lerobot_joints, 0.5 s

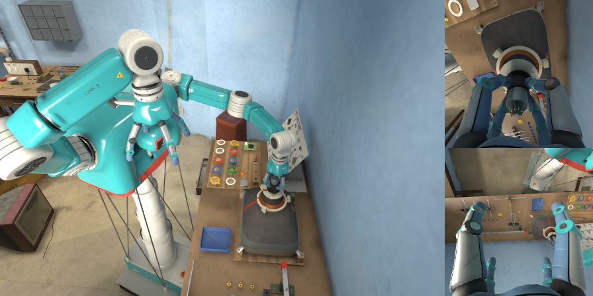R joints 133 68 -86 87 133 -113 -7, 365 -245 1418, 0 0 -100, 48 88 1, 126, tips 0 -73 123, 72 0 123, 0 72 123, -72 0 123. L joints 80 24 -64 53 -100 92 91, 578 127 1017, -2 0 -100, 67 74 -1, 32, tips 0 22 123, 23 0 122, 0 -23 123, -22 0 122. Torso joints 537. Base. Camera 706 -630 1806, -33 70 -63, 91 42 -1
{"right_j1.pos": 133.3, "right_j2.pos": 67.9, "right_j3.pos": -85.7, "right_j4.pos": 86.9, "right_j5.pos": 132.6, "right_j6.pos": -113.5, "right_j7.pos": -7.4, "right_grip.pos": 100, "right_thumb_x.pos": 0.0, "right_thumb_y.pos": -72.6, "right_thumb_z.pos": 123.2, "right_index_x.pos": 72.4, "right_index_y.pos": 0.0, "right_index_z.pos": 123.3, "right_middle_x.pos": 0.0, "right_middle_y.pos": 72.4, "right_middle_z.pos": 123.3, "right_ring_x.pos": -72.4, "right_ring_y.pos": 0.0, "right_ring_z.pos": 123.3, "left_j1.pos": 79.7, "left_j2.pos": 24.2, "left_j3.pos": -64.0, "left_j4.pos": 53.3, "left_j5.pos": -100.0, "left_j6.pos": 92.0, "left_j7.pos": 90.5, "left_grip.pos": 25, "left_thumb_x.pos": 0.0, "left_thumb_y.pos": 22.0, "left_thumb_z.pos": 122.6, "left_index_x.pos": 23.1, "left_index_y.pos": 0.0, "left_index_z.pos": 122.3, "left_middle_x.pos": 0.0, "left_middle_y.pos": -23.1, "left_middle_z.pos": 123.0, "left_ring_x.pos": -22.2, "left_ring_y.pos": 0.0, "left_ring_z.pos": 122.3, "t1.pos": 536.8, "forward.pos": 0.0, "left.pos": 0.0, "turn_left.pos": 0.0}

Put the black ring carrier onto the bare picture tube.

{"right_j1.pos": 133.3, "right_j2.pos": 68.0, "right_j3.pos": -85.7, "right_j4.pos": 86.9, "right_j5.pos": 132.6, "right_j6.pos": -113.4, "right_j7.pos": -7.4, "right_grip.pos": 100, "right_thumb_x.pos": 0.0, "right_thumb_y.pos": -72.5, "right_thumb_z.pos": 123.2, "right_index_x.pos": 72.3, "right_index_y.pos": 0.0, "right_index_z.pos": 123.3, "right_middle_x.pos": 0.0, "right_middle_y.pos": 72.3, "right_middle_z.pos": 123.3, "right_ring_x.pos": -72.3, "right_ring_y.pos": 0.0, "right_ring_z.pos": 123.3, "left_j1.pos": 81.6, "left_j2.pos": 25.2, "left_j3.pos": -63.4, "left_j4.pos": 54.1, "left_j5.pos": -98.8, "left_j6.pos": 94.1, "left_j7.pos": 88.5, "left_grip.pos": 36, "left_thumb_x.pos": 0.0, "left_thumb_y.pos": 26.7, "left_thumb_z.pos": 122.6, "left_index_x.pos": 29.5, "left_index_y.pos": 0.0, "left_index_z.pos": 122.2, "left_middle_x.pos": 0.0, "left_middle_y.pos": -28.4, "left_middle_z.pos": 122.8, "left_ring_x.pos": -26.6, "left_ring_y.pos": 0.0, "left_ring_z.pos": 122.1, "t1.pos": 536.8, "forward.pos": 0.0, "left.pos": 0.0, "turn_left.pos": 0.0}
